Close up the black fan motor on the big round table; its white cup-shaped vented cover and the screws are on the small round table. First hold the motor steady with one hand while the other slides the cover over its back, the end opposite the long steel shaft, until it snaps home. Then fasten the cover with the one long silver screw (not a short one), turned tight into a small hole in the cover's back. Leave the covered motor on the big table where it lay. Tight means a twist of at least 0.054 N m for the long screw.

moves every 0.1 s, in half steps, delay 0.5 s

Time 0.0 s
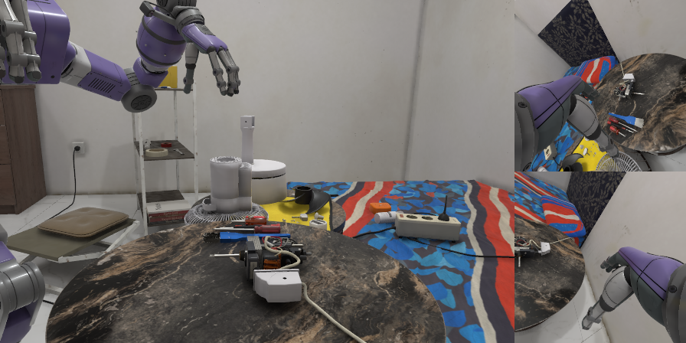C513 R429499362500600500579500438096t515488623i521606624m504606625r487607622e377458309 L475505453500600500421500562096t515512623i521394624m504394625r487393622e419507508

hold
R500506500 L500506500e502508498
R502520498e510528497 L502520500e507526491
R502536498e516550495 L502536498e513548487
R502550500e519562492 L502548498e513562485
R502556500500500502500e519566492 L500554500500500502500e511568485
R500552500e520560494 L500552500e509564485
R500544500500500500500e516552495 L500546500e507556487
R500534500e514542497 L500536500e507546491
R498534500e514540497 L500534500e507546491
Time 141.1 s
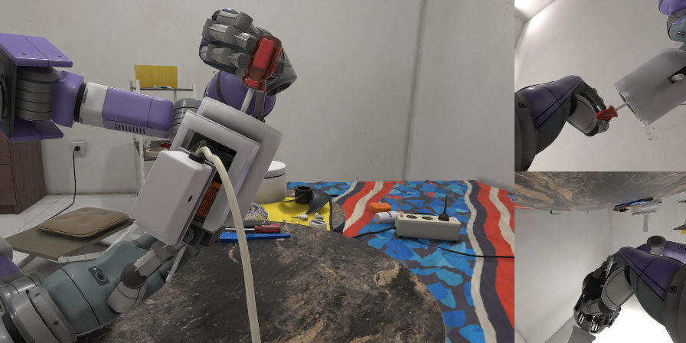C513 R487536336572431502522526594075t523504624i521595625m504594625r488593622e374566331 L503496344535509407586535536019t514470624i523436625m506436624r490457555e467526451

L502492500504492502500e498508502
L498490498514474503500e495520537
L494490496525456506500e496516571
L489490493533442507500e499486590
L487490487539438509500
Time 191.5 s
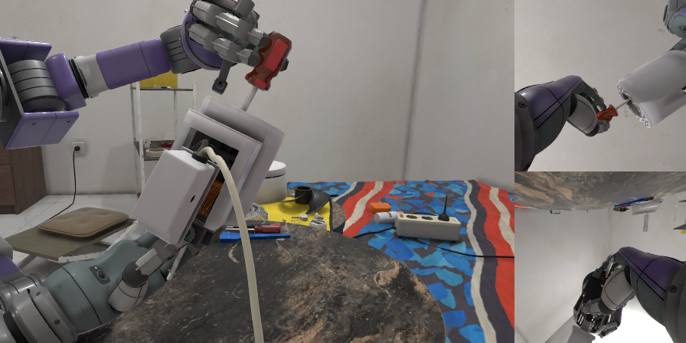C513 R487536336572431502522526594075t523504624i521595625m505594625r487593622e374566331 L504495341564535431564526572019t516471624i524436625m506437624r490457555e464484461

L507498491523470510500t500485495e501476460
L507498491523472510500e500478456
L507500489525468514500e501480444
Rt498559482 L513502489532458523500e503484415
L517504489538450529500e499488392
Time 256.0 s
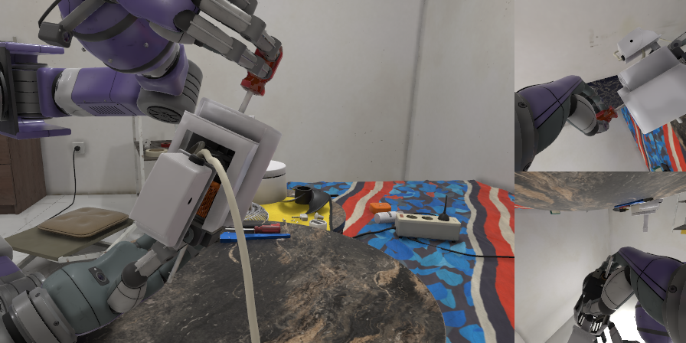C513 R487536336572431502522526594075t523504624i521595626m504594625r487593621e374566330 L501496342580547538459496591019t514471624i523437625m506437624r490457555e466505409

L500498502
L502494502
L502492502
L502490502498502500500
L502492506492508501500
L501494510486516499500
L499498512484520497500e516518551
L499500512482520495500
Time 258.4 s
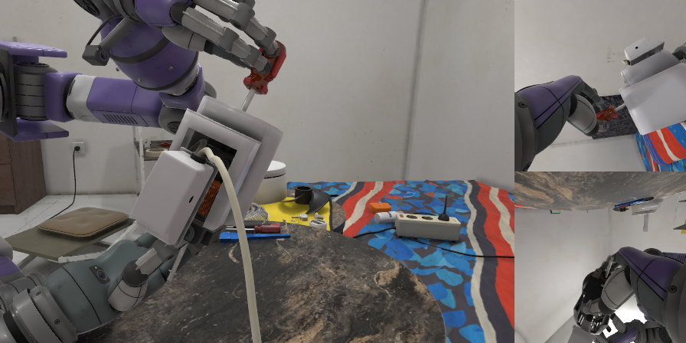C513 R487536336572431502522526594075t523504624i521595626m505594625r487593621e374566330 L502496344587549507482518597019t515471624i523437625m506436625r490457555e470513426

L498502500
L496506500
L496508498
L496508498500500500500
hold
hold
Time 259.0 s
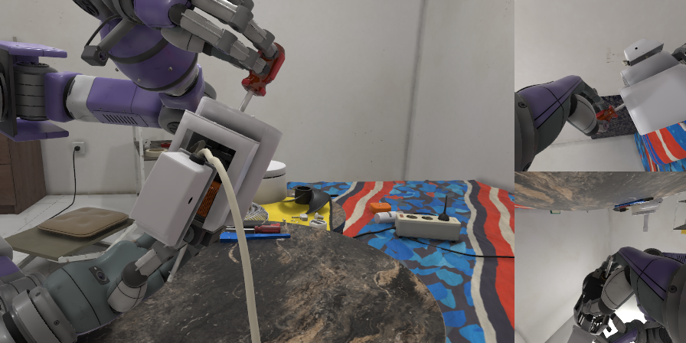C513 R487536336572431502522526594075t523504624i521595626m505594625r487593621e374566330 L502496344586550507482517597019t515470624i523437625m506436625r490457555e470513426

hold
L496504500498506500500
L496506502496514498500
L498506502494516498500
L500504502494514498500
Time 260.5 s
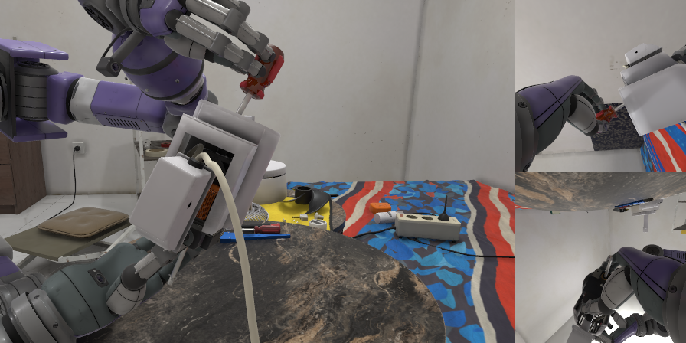C513 R487537336572431502522526594075t524504624i521595626m505594625r488593621e374566330 L501497344587548495493523597019t514470624i523437625m506436625r490457555e470517432

L500506506486534495500e485546539
L500506504486532495500e485540533
L500506502492520497500
L500506502496508500500
hold
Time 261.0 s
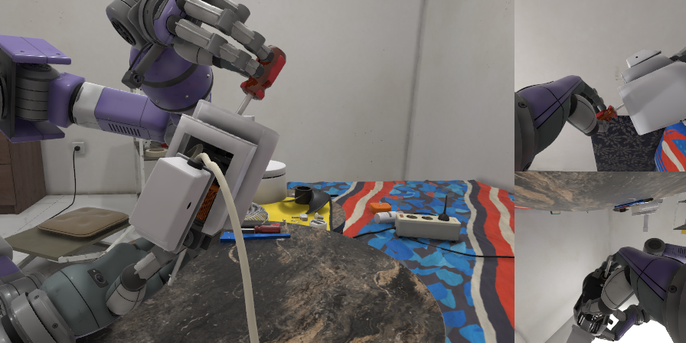C513 R487537336572431502522526594075t524504624i521595626m505594625r488593621e374566330 L502498344586544474513531594019t515471624i523437625m506436625r490457555e469524439

hold
Rt496559482r500490501 L498506500496514498500
L500508500490530497500
L502510504486534495500
L502510504486536495500
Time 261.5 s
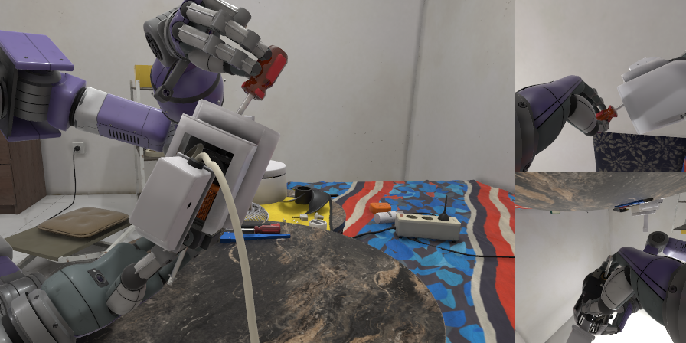C513 R487537336572431502522526594075t524504624i521595626m505594625r488593621e374566330 L502498345580539455530539587019t515471624i523437625m506437625r490457555e466531446

L504510504486534497500
L506510504486532497500
L506508502486532495500
L504508500486532495500
L500506500490522497500
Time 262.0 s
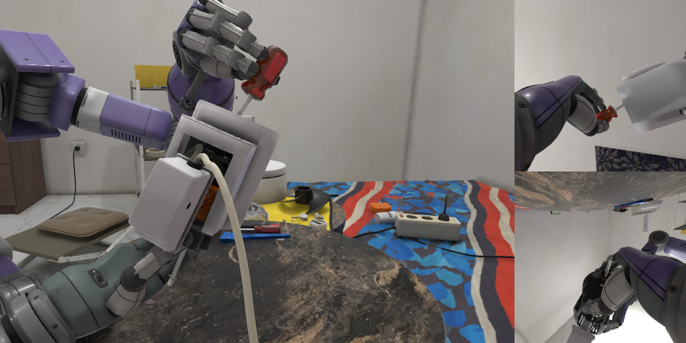C513 R487537336572431502522526594075t524504624i521595626m505594625r487593622e374566330 L502498344571532437548544576019t515471624i523436625m506437625r490457555e465531452

Rt495559482r501491500
hold
hold
L498506498498508500500
L498504498496516498500
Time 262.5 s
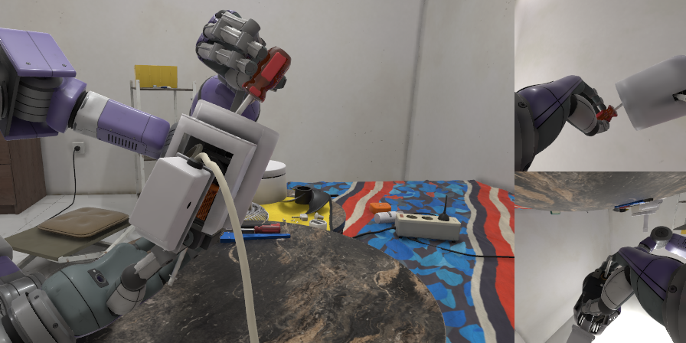C513 R487537336572431502522526594075t524504624i521595626m505594625r487593622e374566330 L504498345550519416568551552019t515471624i523436625m506437625r490457555e464537451

L500506498492524497500
L500506498488530495500
L502508498484536495500
L506506498483538493500
L506504496483538493500
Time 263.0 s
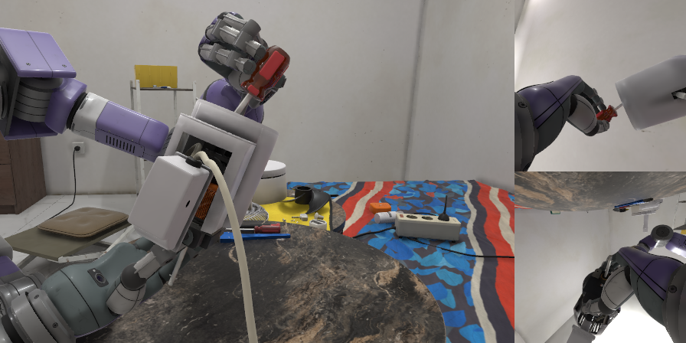C513 R487537336572431502522526594075t524504624i521595626m505594625r488593621e374566330 L503498345546517413571552547019t515471624i523436625m506437625r490457555e463539448

L504504496484536495500t502484495
L502504496490522497500
hold
hold
hold
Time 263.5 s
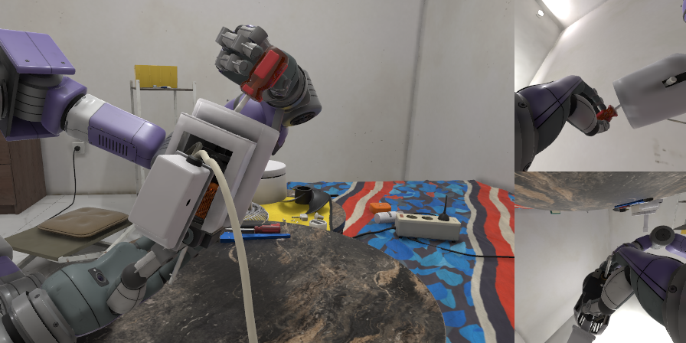C513 R487537336572430502522526594075t523504624i521595626m505594625r488593621e374566330 L504499344518503402583552517019t516471624i523436625m506437625r490457555e464539435

L500498500
L502490502
L504486502
L504486502502498500500
L498488500510480497500
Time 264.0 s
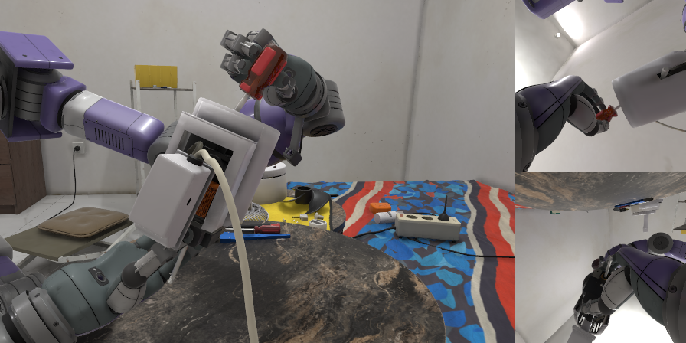C513 R487536336572430502522526594075t523504624i521595626m505594625r488593621e374566330 L504499343505496400586552502019t515471624i523436625m506437625r490457555e465533426

L492492499522462496500
L486490497534448495500
L483488491544440496500
L485488487548440498500
L489488483550444502500e520406545
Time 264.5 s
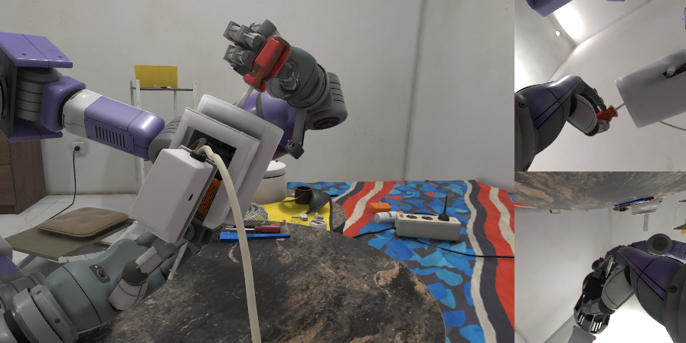C513 R487536336572430502522526594075t523504624i521595626m505594625r488593622e374566330 L505496343507498400586551505019t515471624i523436625m506437625r490457555e466532426

L494492480553446508500e520402496
L504494478560438517500e519398440
L516496477562434525500e510402403
L521498482557434530500
L521502488549440532500
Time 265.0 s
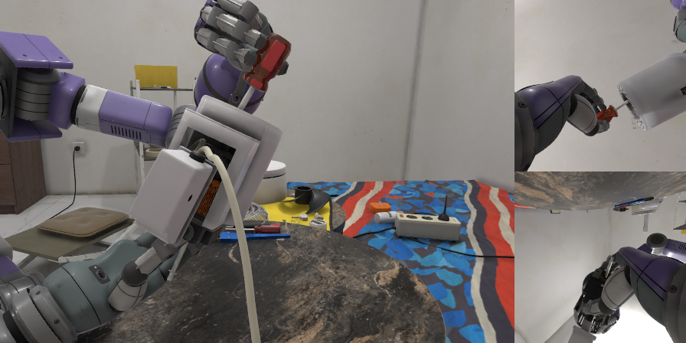C513 R487536336572430502522526594075t523504624i521595626m505594625r488593622e374566330 L503496341554533422570535563019t515471624i523436625m506437625r490457555e467528447

L518504495539448531500
L514504497528460524500
L508500501513478513500
hold
L500500502
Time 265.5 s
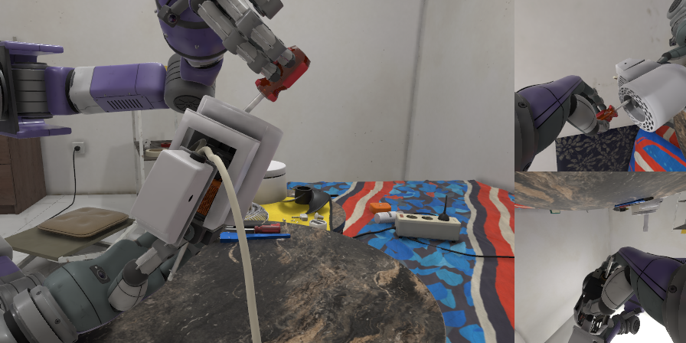C513 R487536336572430502522526594075t523504624i521595626m505594625r488593622e374566330 L507497338568572488519499598019t515471624i523436625m506437625r490457555e471502431

hold
L496498500500498496500
L489492507493494483500
L483490511485490469500
L477490516481488459500t501484495i499508497
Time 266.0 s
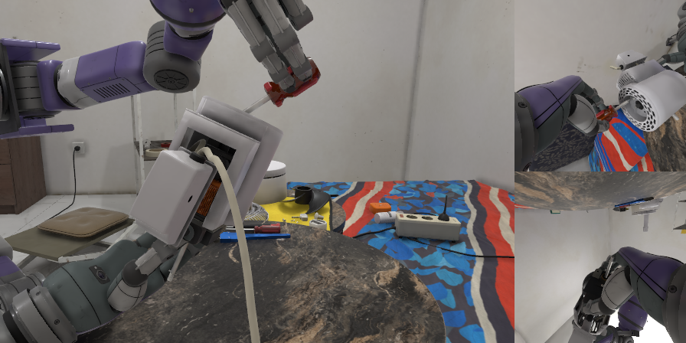C513 R487536336572431502522526594075t523504624i521595626m505594625r488593622e374566330 L510499339556582515496484599019t515471624i523436625m506437625r490457555e466491415

L471492516478488456500
Rt498559482i499462497r500490501 L471496514481488457500e510550529
L475498512483488463500e506568502
L483500507488492475500e501558492
L491498507493496485500e497534490
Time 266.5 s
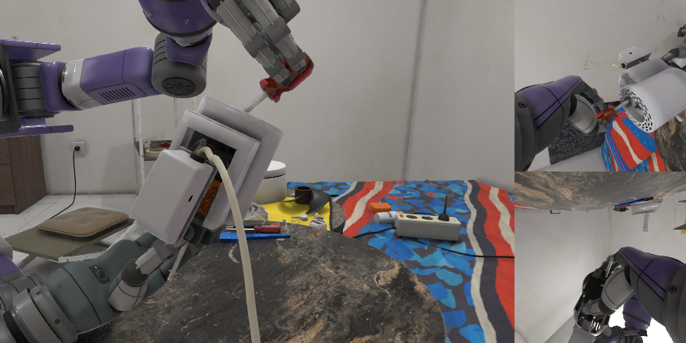C513 R487536336572431502522526594075t523504624i521595626m505594625r488593622e374566330 L508497340568572513489492599019t515471624i523436625m506437625r490457555e468494420

hold
L498500500
hold
hold
hold
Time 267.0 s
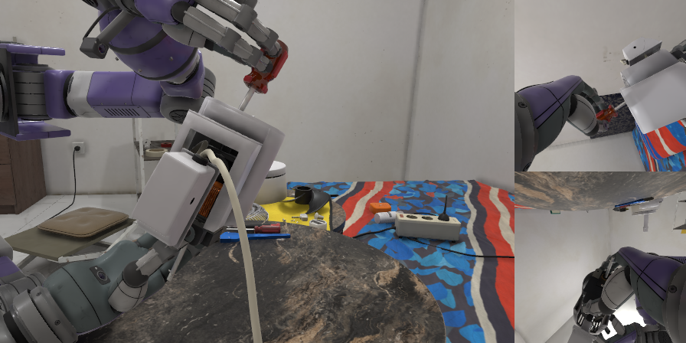C513 R487536336572431502522526594075t523504624i521595626m505595625r487593622e374566330 L502495344586549511481513597019t515470624i523436625m506436625r490457555e470507426

hold
hold
L500500500502498496500
L500502498503498492500
hold
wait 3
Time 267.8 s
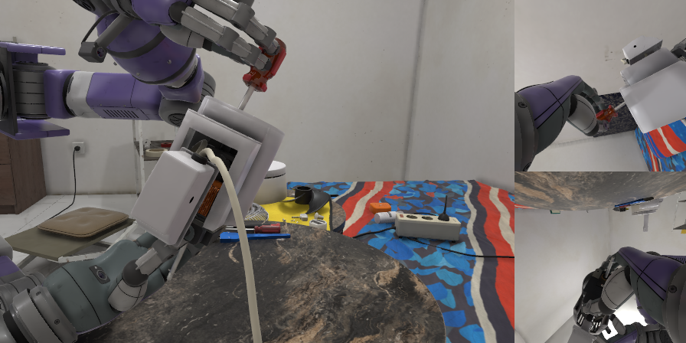C513 R487536336572431502522526594075t523504624i521595626m505595625r487593622e374566330 L502495344587547511480513597019t515470624i523436625m506436625r490457555e470509425

L500502502
L498502500
L498502500
L498502500m499506497
L498502500
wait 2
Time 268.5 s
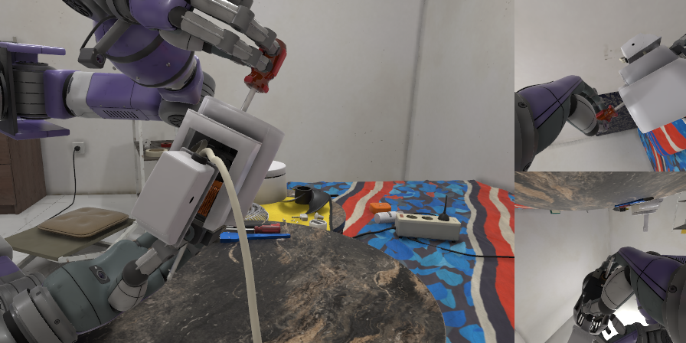C513 R487536336572431502522526594075t523504624i521595626m505595625r487593622e374566330 L502496344589544512480513597019t515470624i523436625m506436625r490457555e470509425

hold
L498502500
L496504500
L494508500
L494508498
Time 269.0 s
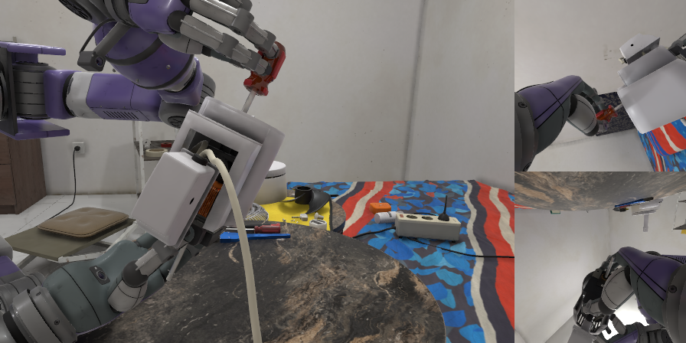C513 R487536336572431502522526594075t523504624i521595626m505595625r487593622e374566330 L502496343589544512480513597019t515470624i523436625m506436625r490457555e470510425

L496508500496512498500
L498506504492524497500
L501506508488532497500e503546556
L501508508484538497500e497564556
Rm500480498r500491500 L501510508482542495500t504486496m500508497e489572559
L501508510481546493500e483570562
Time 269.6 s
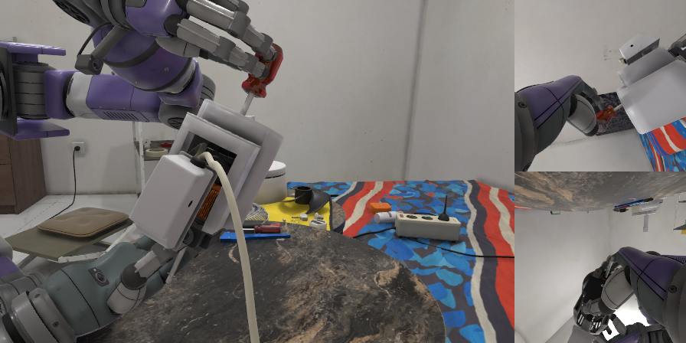C513 R487537336572431502522526594075t523504624i521595626m505595625r487593622e374566330 L501497343589544512480513597019t514470624i523436625m505436625r490457555e470510425

L503508510479550494500e479566562
L505512508477552494500e479542568
L505510508479550494500
L503508508481544493500
L504510506482538495500e493492541
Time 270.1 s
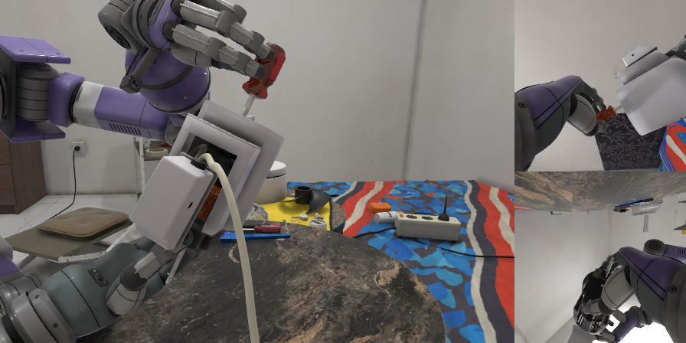C513 R487537336572431502522526594075t523504624i521595626m505595625r487593622e374566330 L502498344590540480509526596019t513469624i523436625m505436625r490457555e469522438

L508510503484534497500e493518509
L508508503486532497500e490542481
L504506502488530497500
L502506502488526497500t506485496
hold
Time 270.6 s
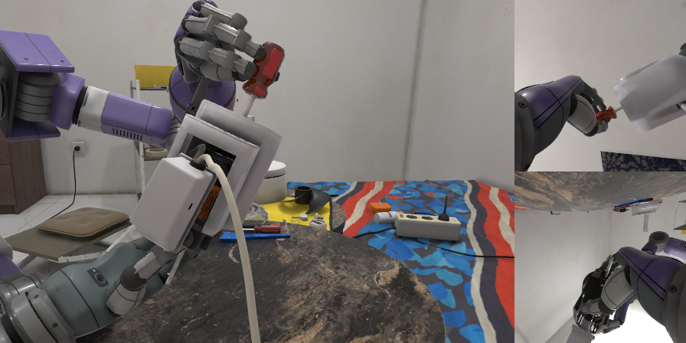C513 R487537336572431502522526594075t524504624i521595626m504594625r487593622e374566330 L502498344571525434554541574019t513470624i523436625m505436625r490457555e465529455

L500504500498504498500
L498502500
hold
L498500498
L502494500
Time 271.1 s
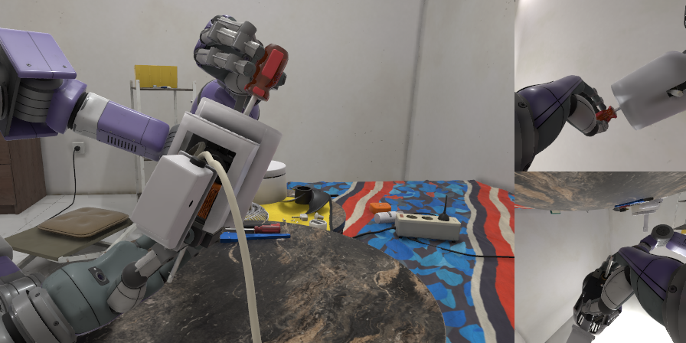C513 R487536336572431502522526594075t524504624i521595626m504594625r487593622e374566330 L503499345552514416571547552019t513470624i523436625m505436625r490457555e463538451

L504490502
L504486502
L502486500504494502500
L498490496516480501500
Rt496558482r501491500 L491490493526468500500t502484495m500505498
L489490489532464501500
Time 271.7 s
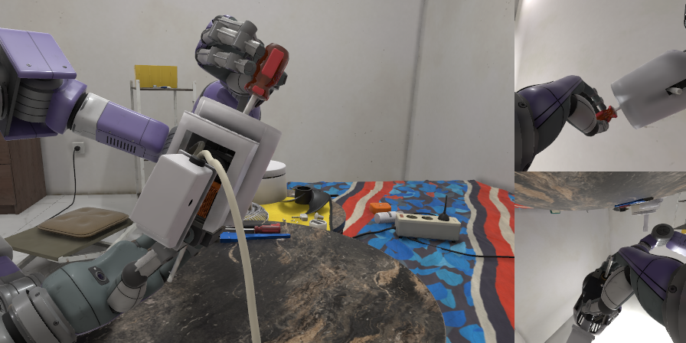C513 R487536336572430502522526594075t524504624i521595626m504594625r487593622e374566330 L504498344552513415572547551019t514470624i523436625m506436625r490457555e463539450

L493492487534466503500
L499492482543462507500
L508494473558452517500
L516494471564446527500t500484495
L518498476559446535500
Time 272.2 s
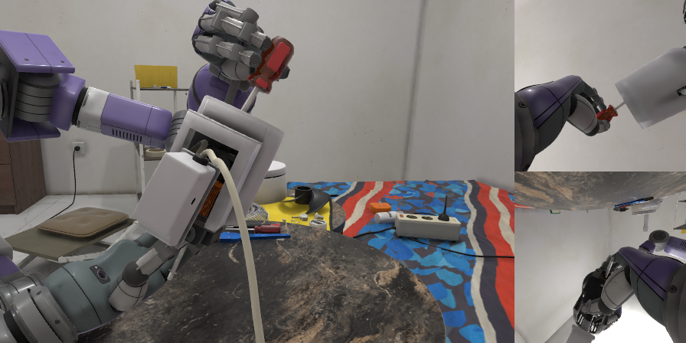C513 R487536336572430502522526594075t524504624i521595626m504594625r487593622e374566330 L504496344560520422566542562019t516471624i523436625m506437624r490457555e466528455

L519504484547450538500
Rt495559482 L517508491537458537500
L514508495527470530500
L506504498513486515500
hold
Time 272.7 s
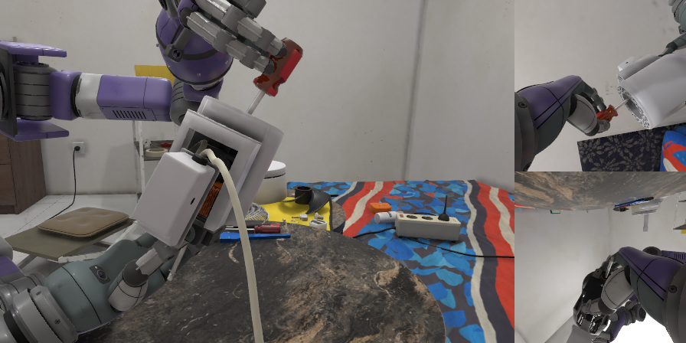C513 R487536336572431502522526594075t524504624i521595626m504594625r487593622e374566330 L506496339578556473528508596019t516470624i523436625m506437624r490457555e471508437

L498500500
hold
L496498502496498496500t502479493i499511497m500509496
L491494507491494485500t502477492i499512497m500510496
L483490511484490471500t502476491i498513496
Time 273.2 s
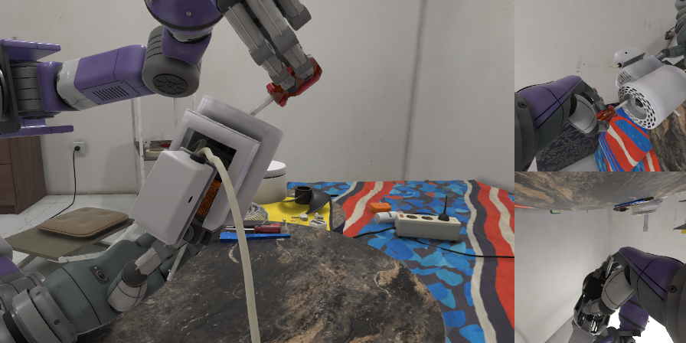C513 R487536336572431502522526594075t522504624i521595626m504595625r487593622e374566330 L510499339560578517497481598019t515470624i523436625m506437624r490457555e466493414

L475492516479488464500i498513496m500511496
L471492518477486460500
L471496516477486460500
L475498512479490468500e505552514
L483498507486494479500e502550496
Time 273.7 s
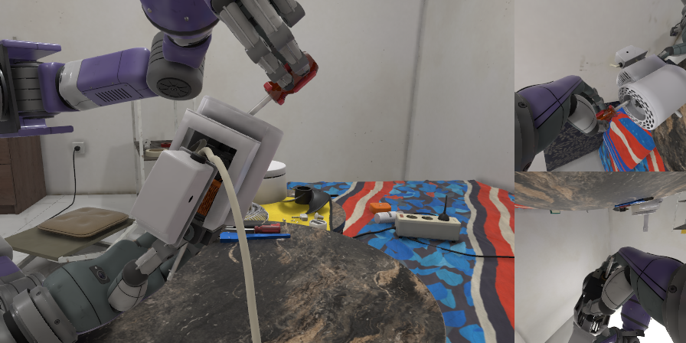C513 R487536336572431502522526594075t522504624i521595626m504595625r487593622e374566330 L509498340566573516492486599019t515470624i524436625m506437624r490457555e467495417

L490500503493496489500e500532494
Le497512492
L498500500
hold
Lt504476492m499512495
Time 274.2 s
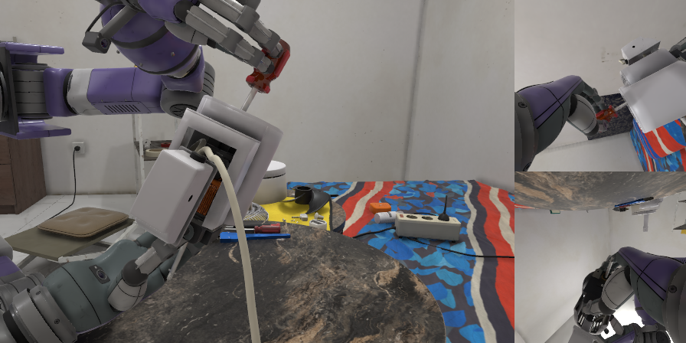C513 R487536336572431502522526594075t522504624i521595626m504595625r487593622e374566330 L503496343586550511481511598018t515470624i524436625m507436625r490457555e470504426

hold
hold
hold
hold
L500500502500500502500
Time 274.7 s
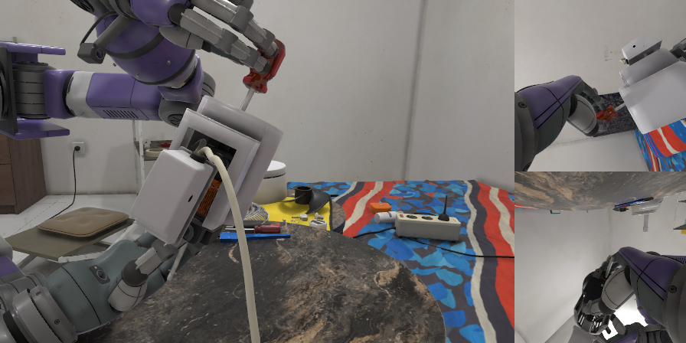C513 R487536336572431502522526594075t522504624i521595626m504595625r487593622e374566330 L502496344587548511480513597018t515470624i524436625m507436625r490457555e470509425

Rt498559481 L500500502500500504500
L498500500
L498502500
L498502500
L498502500
hold
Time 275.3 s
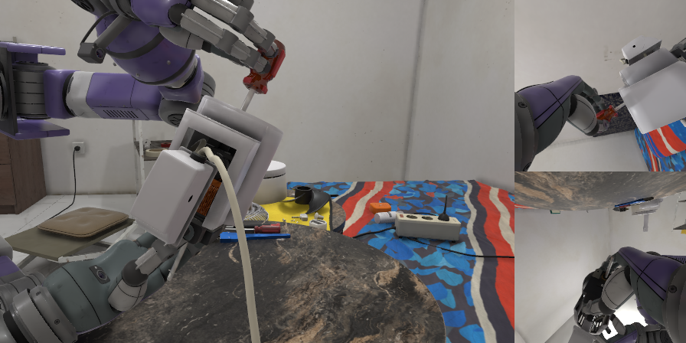C513 R487536336572431502522526594075t522504624i521595626m504595625r487593622e374566330 L502496344587548511480513597018t515470624i524436625m507437625r490457555e470509425

hold
L498504500
L496506500
L494508498
L494508498500502500500
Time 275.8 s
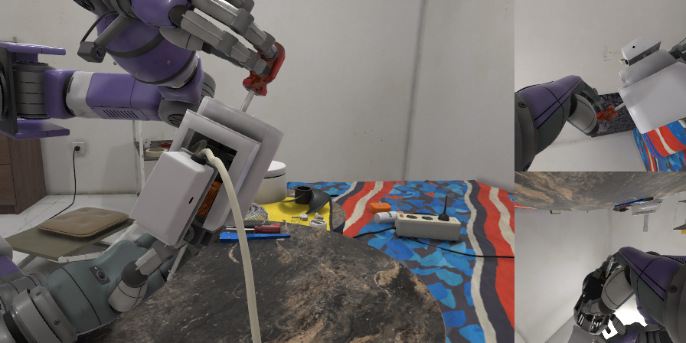C513 R487536336572431502522526594075t523504624i521595626m504595625r487593622e374566330 L502496344586549511480513597018t515470624i524436625m507437625r490457555e470509425

L496508502496512498500
L498506504492524499500
L498506506488532497500
L498508506486536495500e499554556
L501508508484542495500e490572555
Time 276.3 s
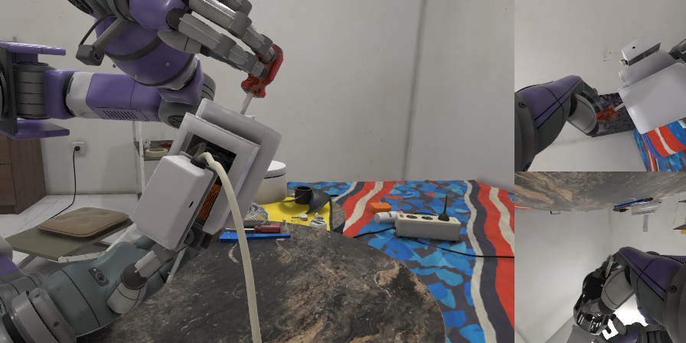C513 R487537336572431502522526594075t524504624i521595626m504594625r487593622e374566330 L501497344587549511480513597018t515470624i524437625m507437624r490457555e470510425

L503510508481548493500e485564567
L503508510479550494500e485536582
L503510508479552494500e487514581
L504510506479546494500
L504510506482542495500
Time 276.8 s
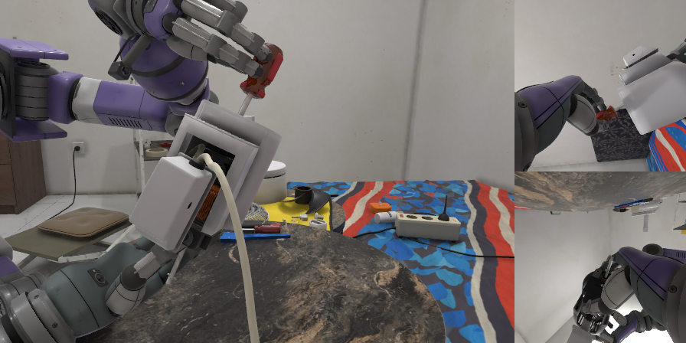C513 R487537336572431502522526594075t524504624i521595626m505594625r488593622e374566330 L501497344588545484506524597018t515470624i524436625m507437625r490457555e470517436

L504510506484538495500e490512525
L506510505484536495500t506475491m499511495e490538497
L506510504486536495500
L504508502486534495500
L502506500490524497500
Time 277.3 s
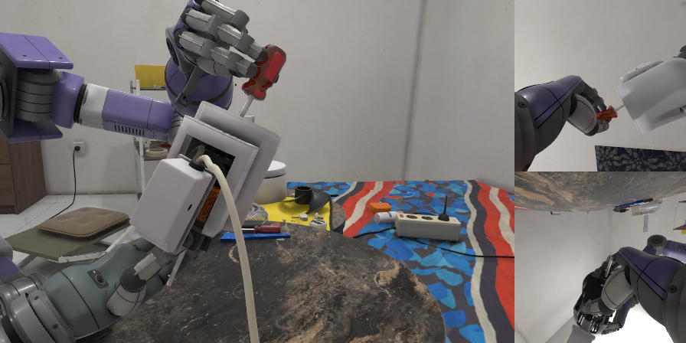C513 R487537336572431502522526594075t524504624i521595626m505594625r488593622e374567330 L502498344575534443545538581018t514470624i524437625m507437625r490457555e467525454

L500506498496512498500
hold
hold
L500498500
L502492500
